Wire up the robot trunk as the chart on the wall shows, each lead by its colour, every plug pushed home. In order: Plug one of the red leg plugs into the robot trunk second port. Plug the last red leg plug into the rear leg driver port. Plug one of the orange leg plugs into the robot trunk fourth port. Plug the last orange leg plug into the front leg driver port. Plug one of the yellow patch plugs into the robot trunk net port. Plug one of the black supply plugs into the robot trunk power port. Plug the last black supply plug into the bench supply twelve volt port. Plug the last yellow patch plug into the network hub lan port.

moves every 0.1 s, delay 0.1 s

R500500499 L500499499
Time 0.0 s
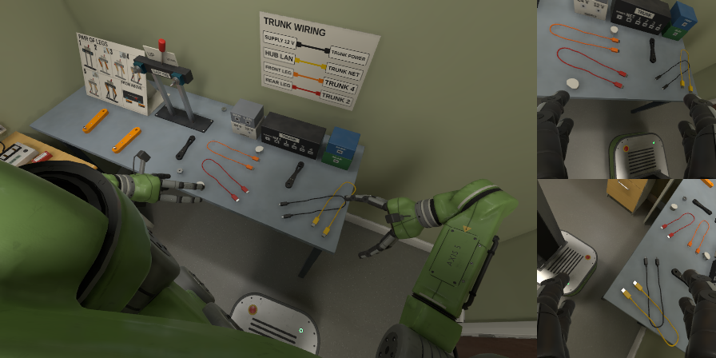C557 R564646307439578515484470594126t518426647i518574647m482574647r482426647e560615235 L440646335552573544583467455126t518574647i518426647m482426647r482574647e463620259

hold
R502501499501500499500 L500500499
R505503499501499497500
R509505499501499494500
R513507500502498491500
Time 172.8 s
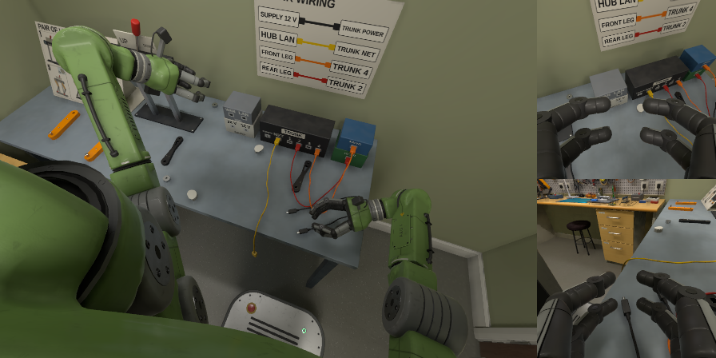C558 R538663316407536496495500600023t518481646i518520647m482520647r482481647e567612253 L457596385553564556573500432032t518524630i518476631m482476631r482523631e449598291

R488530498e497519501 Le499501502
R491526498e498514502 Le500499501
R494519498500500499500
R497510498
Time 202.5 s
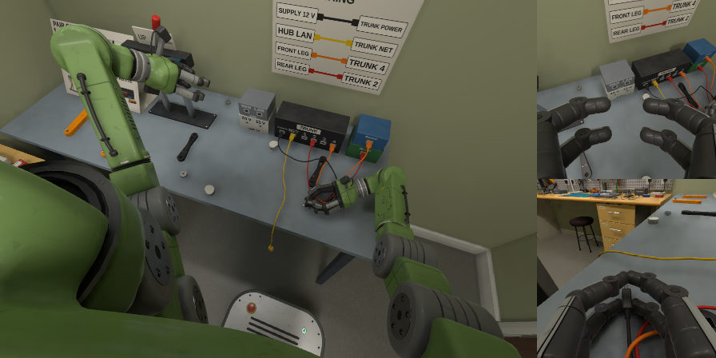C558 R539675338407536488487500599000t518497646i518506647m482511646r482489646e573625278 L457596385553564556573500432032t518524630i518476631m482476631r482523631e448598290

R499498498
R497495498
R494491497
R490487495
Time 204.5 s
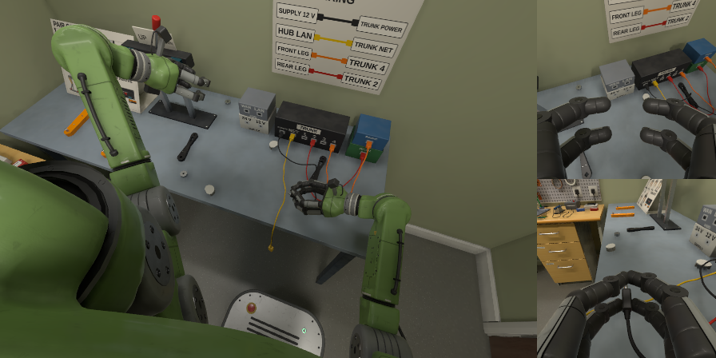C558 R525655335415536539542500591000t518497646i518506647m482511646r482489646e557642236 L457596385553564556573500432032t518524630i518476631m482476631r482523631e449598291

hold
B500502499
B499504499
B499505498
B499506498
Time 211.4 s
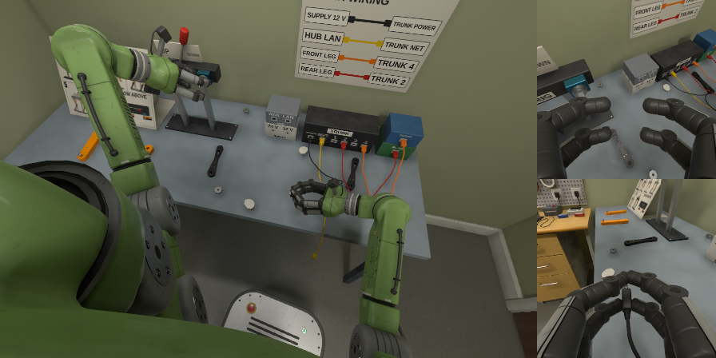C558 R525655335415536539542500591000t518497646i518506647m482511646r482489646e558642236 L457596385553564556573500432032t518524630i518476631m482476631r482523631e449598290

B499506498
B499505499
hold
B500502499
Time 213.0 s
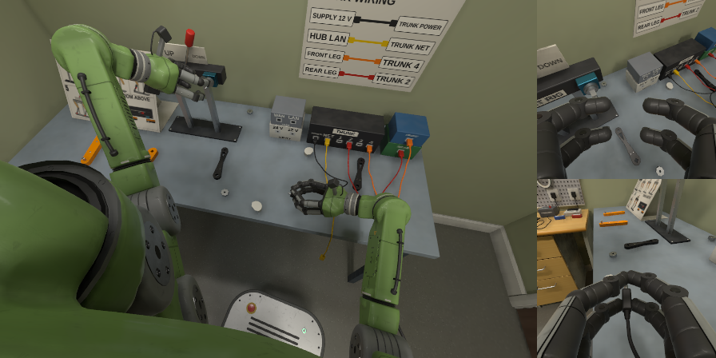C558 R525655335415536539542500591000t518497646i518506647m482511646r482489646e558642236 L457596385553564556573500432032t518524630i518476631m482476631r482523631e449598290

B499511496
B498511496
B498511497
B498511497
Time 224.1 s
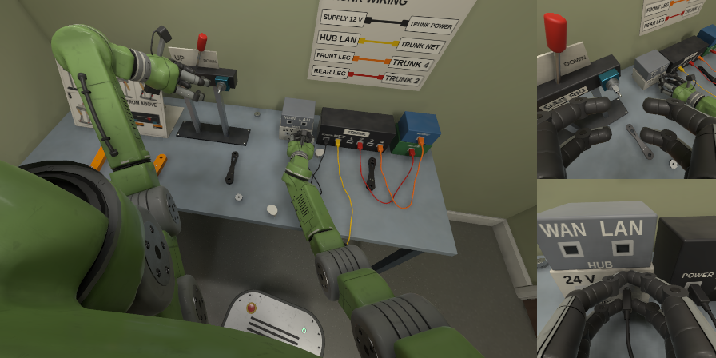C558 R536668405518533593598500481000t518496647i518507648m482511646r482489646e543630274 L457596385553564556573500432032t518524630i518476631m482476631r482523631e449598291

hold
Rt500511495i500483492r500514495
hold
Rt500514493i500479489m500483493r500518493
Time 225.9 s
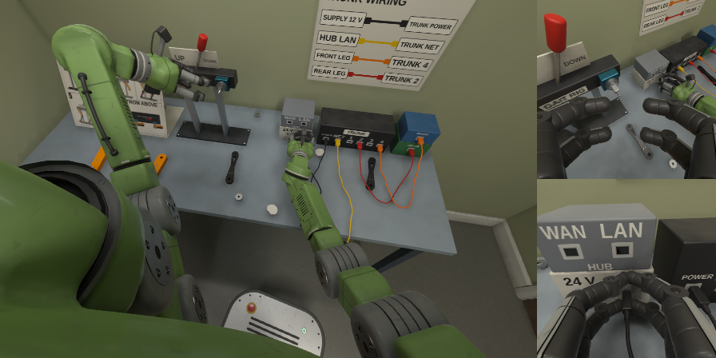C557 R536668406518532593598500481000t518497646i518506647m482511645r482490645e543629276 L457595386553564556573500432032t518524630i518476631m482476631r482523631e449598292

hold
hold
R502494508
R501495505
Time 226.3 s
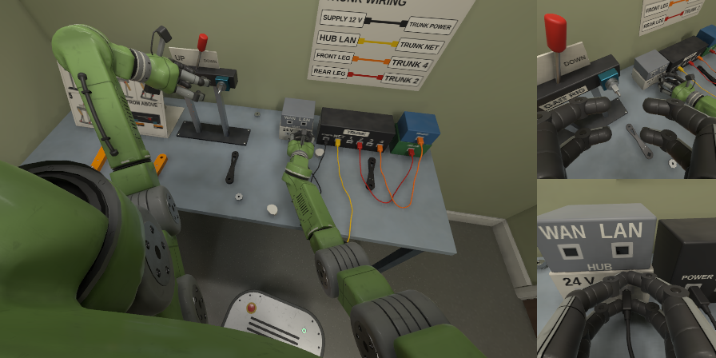C557 R537668407518532593598500481000t518497646i518506647m482511645r482490645e543629276 L457595386553564556573500432032t518524630i518476631m482476631r482523631e449598292

R501495503
R500495502
hold
R500496502500500501500
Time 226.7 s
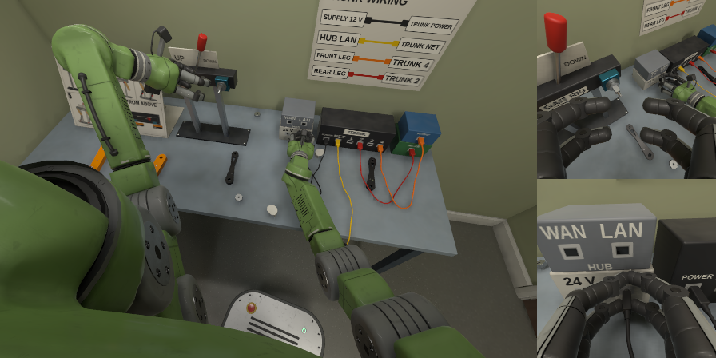C558 R536668405518532593598500481000t518497646i518506647m482511645r482490645e543630274 L457596385553564556573500432032t518524630i518476631m482476631r482523631e449598291

hold
R501496502
hold
R500499499500500500500
hold
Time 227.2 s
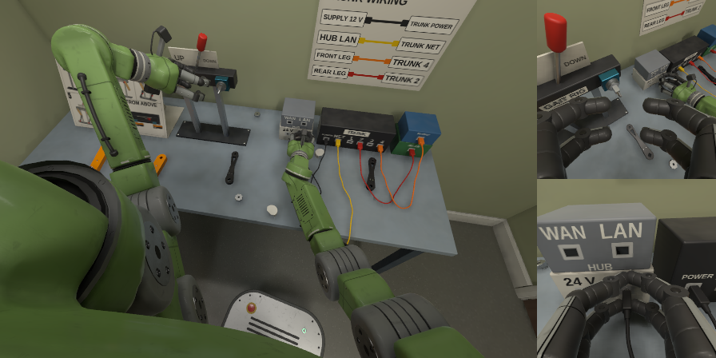C558 R536668405518532593598500481000t518497646i518506647m482511645r482490645e543630274 L457596385553564556573500432032t518524630i518476631m482476631r482523631e449598291

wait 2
Rt501529480
Rt501523485i500464475m500467480r500533480
Rt501504495i500486491m500486493r500514493
Rt500488499i500508498m500504500r500496500
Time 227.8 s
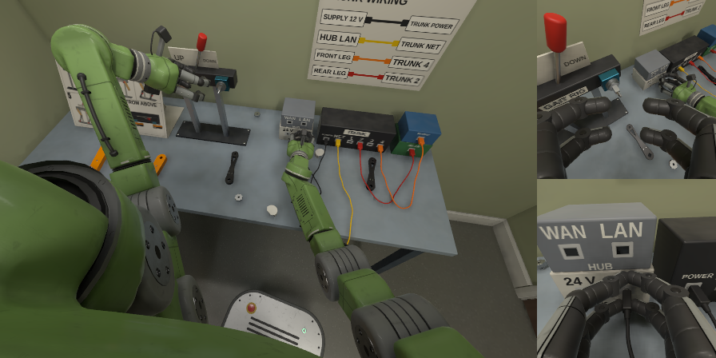C558 R536668405518532593598500481000t518497646i518506647m482511645r482489645e543630273 L457596385553564556573500432032t518524630i518476631m482476631r482523631e449598290

R501499499t500485500i500512499m500508501r500492501
Rm500508501r500491501
hold
Rt500498501m500502501r500498501
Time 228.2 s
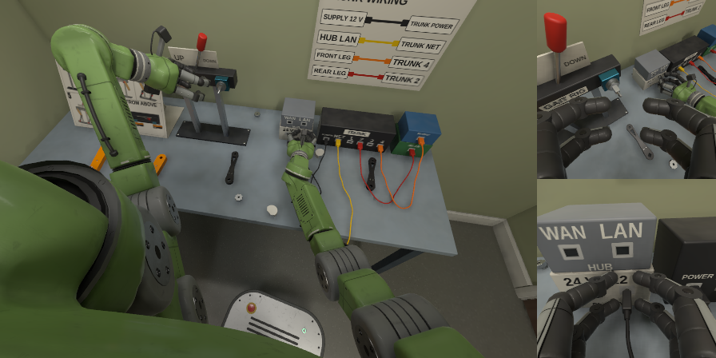C558 R536668405518532593598500481018t518482646i518516646m482518646r482482646e543630273 L457596385553564556573500432032t518524630i518476631m482476631r482523631e449598290

hold
Rm500499500r500501500
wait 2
R500497498
R500495497500499499500
R500495497
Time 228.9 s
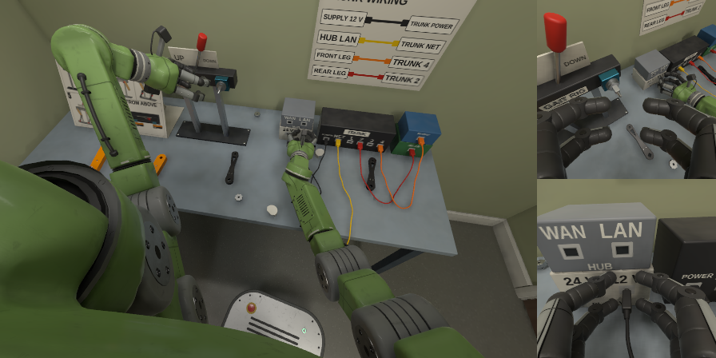C558 R536667405518532593598500481021t518481647i518518646m482519646r482481647e543630273 L457596385553564556573500432032t518524630i518476631m482476631r482523631e449598290

R501497496499500500500
hold
hold
hold
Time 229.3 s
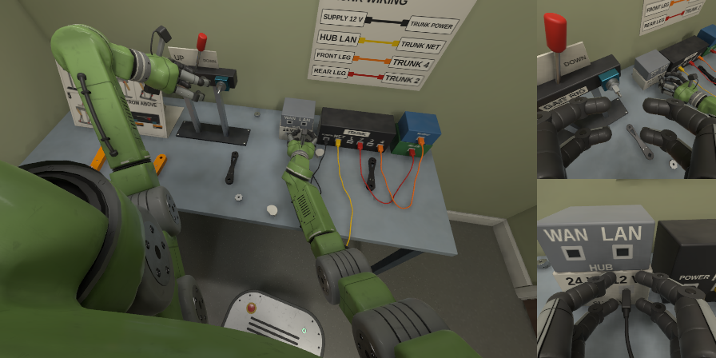C558 R536666404518533593598500481021t518481647i518518646m482519646r482481647e543630272 L457596385553564556573500432032t518524630i518476631m482476631r482523631e449598290

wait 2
R500500498
R500501497
R500501497
R500500498
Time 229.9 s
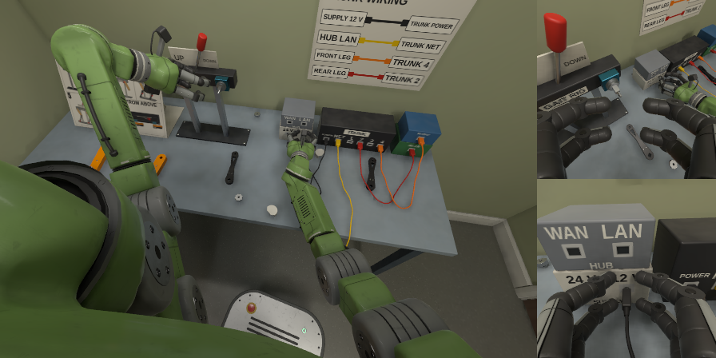C558 R536667403518533593598500481021t518481647i518518646m482519646r482481647e543631271 L457596385553564556573500432032t518524630i518476631m482476631r482523631e449598290

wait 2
Rt500503500i500498501m500498500r500503500
Rt500505500i500496501m500495500r500505500
Rt500505500r500505500
Rt500505500i500494500m500495500r500505500
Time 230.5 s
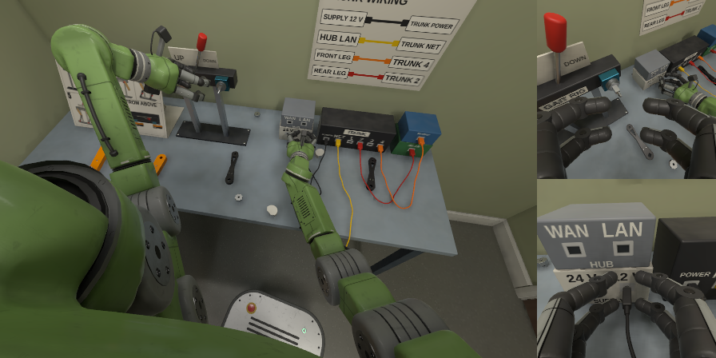C558 R536667403518533593598500481017t518484647i518517647m482517646r482483647e543631271 L457596385553564556573500432032t518524630i518476631m482476631r482523631e449598290

Rt500505500i500494500m500495500r500505500
Rt500505500i500494500m500495500r500505500
Rt500505500i500494500m500499500r500501500
Rt500505500i500494500m500500499
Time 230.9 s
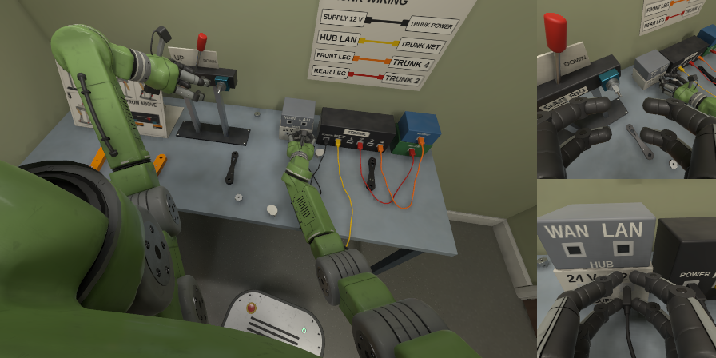C558 R536667403518533593598500481004t518490647i518510647m482513647r482487647e543631271 L457596385553564556573500432032t518524630i518476631m482476631r482523631e449598290

Rt500503498i500494497m500493497r500508497
Rt500511494i500482490m500479491r500522490
Rt500521486i500469478m500466480r500535479
Rt500527482i500463471m500458471r500542470
hold
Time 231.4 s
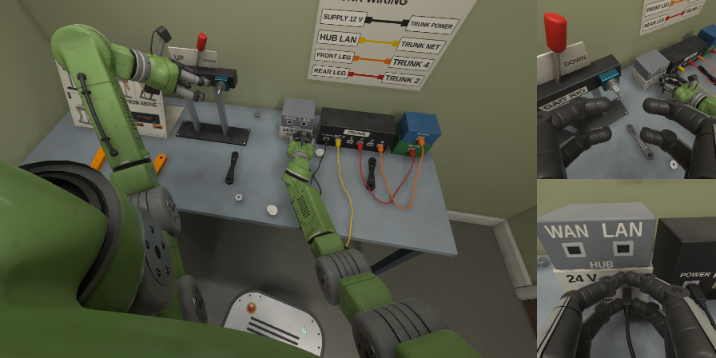C558 R536667403518533593598500481000t518495645i518504645m482511646r482489647e543631271 L457596385553564556573500432032t518524630i518476631m482476631r482523631e449598290

hold
R501499500
R501499503
R501498505501500500500
R502498506
R503498508
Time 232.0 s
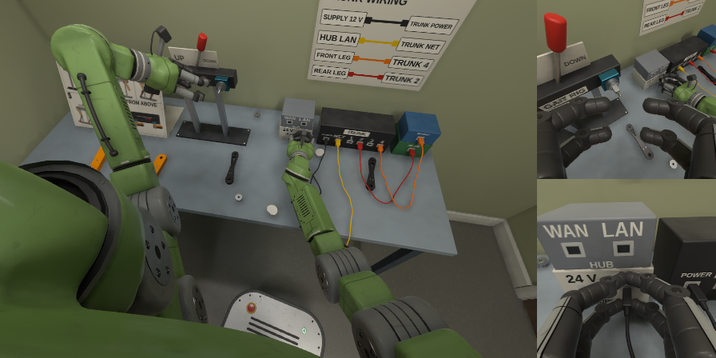C557 R536667404518533593598500481000t518495645i518504645m482511646r482490646e543630273 L457596385553564556573500432032t518524630i518476631m482476631r482523631e449598291

R503497509502500500500
R503497509
hold
R502497504501500500500
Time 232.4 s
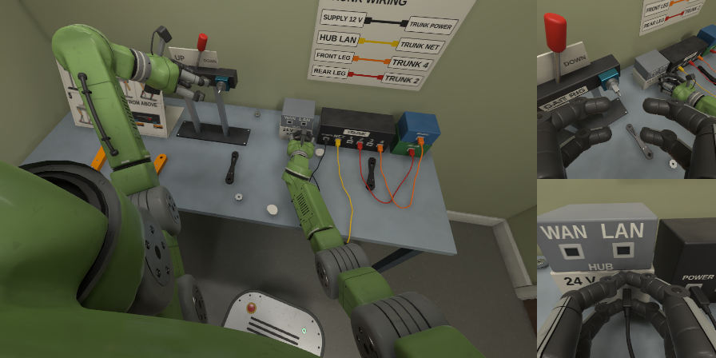C557 R536668406518533593598500481000t518495645i518504645m482511645r482490646e543629275 L457596386553564556573500432032t518524630i518476631m482476631r482523631e449598292

R501497501
R501498499
R500498497500500500500
R500498496
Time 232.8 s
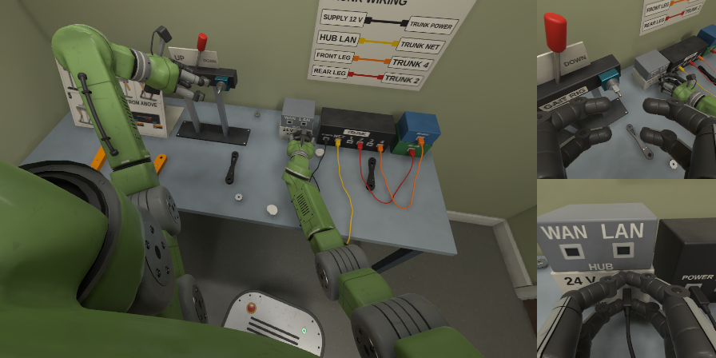C558 R536667405518533593598500481000t518495645i518504645m482511646r482490646e543630274 L457596385553564556573500432032t518524630i518476631m482476631r482523631e449598291

hold
hold
Rm500460472
Rt500516489i500474482m500469481r500531480
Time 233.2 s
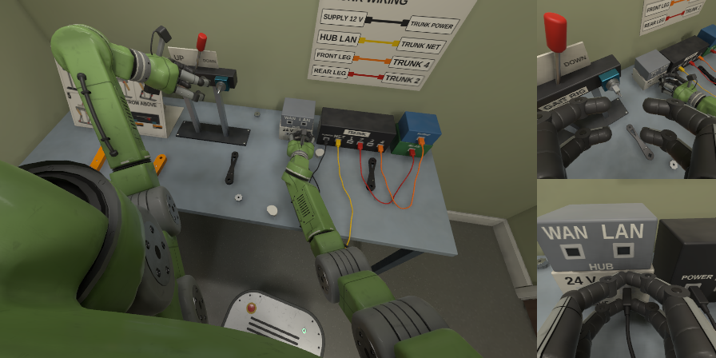C558 R536667404518533593598499481000t518495645i518504645m482511646r482490646e543630272 L457596385553564556573500432032t518524630i518476631m482476631r482523631e449598290

Rt500496498i500499496m500493495r500507495
Rt500480501i500520501m500514500r500486500
Rt500479502i500524502m500518500r500482500
Rm500519502r500480501
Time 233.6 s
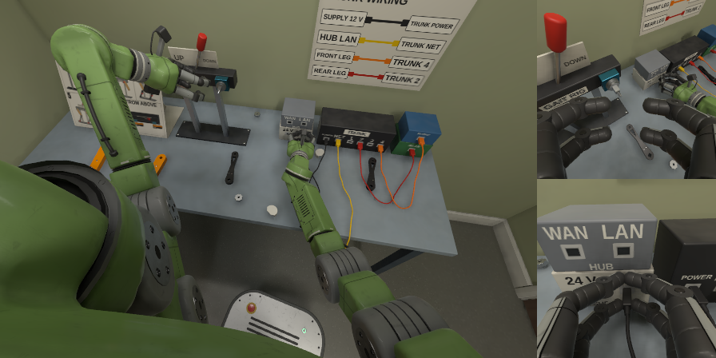C558 R536667404518533593598499481002t518489644i518507643m482513645r482487645e543630272 L457596385553564556573500432032t518524630i518476631m482476631r482523631e449598290

Rt500493501m500510501r500490501
Ri500504501m500502501r500497501
Rr500501500
hold
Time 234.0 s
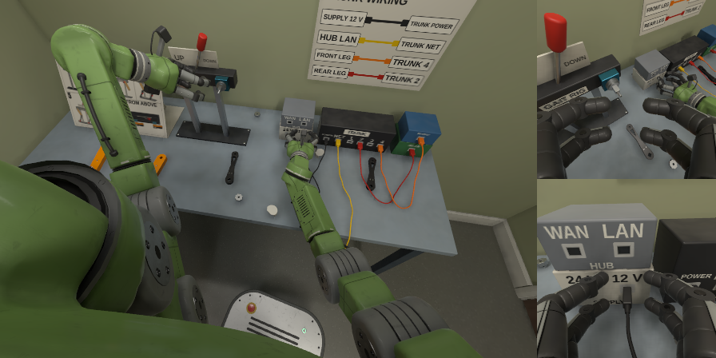C558 R536667404518533593598499481039t518472646i518528646m482529647r482471647e543630272 L457596385553564556573500432032t518524630i518476631m482476631r482523631e449598290

R501498499m500499500
R500494496
R500490493
R499486489
R499482486
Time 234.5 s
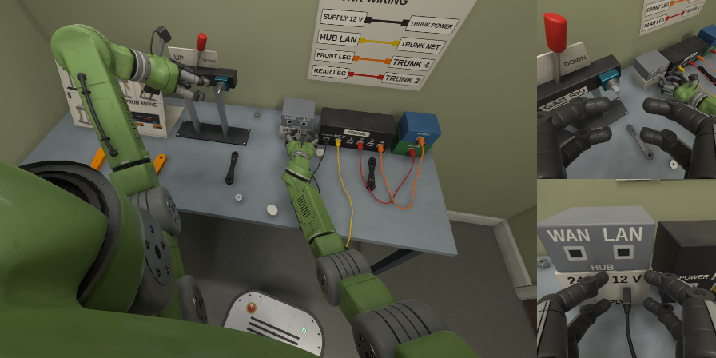C558 R536665403518533593598499481040t518472646i518528647m482528647r482472646e543631271 L457596385553564556573500432032t518524630i518476631m482476631r482523631e449598290

R499480483499499497500
R500481480497497493500
R501484477494495488500
R502487474492494485500
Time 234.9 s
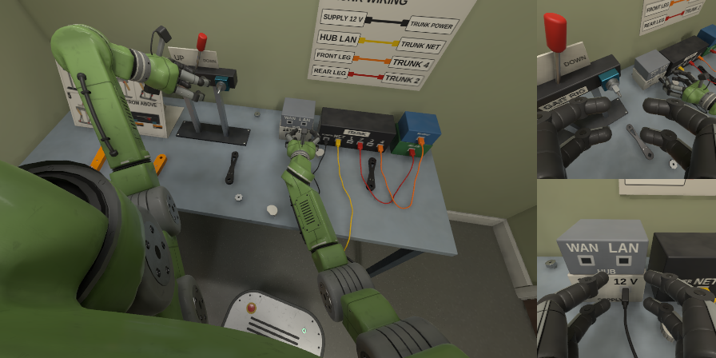C558 R535658396518534592598495483040t518472646i518528647m482528647r482472646e544634264 L457596385553564556573500432032t518524630i518476631m482476631r482523631e449598290

R503491473492493484500
R504494473492493484500
R505498473492493484500
R506500473492492484500
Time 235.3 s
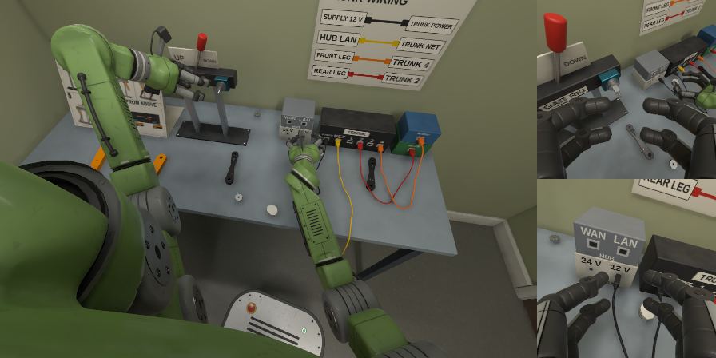C558 R536655386517541590596472495040t518472646i518528647m482528647r482472646e546637255 L457596385553564556573500432032t518524630i518476631m482476631r482523631e449598291

R507502472492492484500
R507502472492492484500
R506503472491491485500
R506503472491491485500
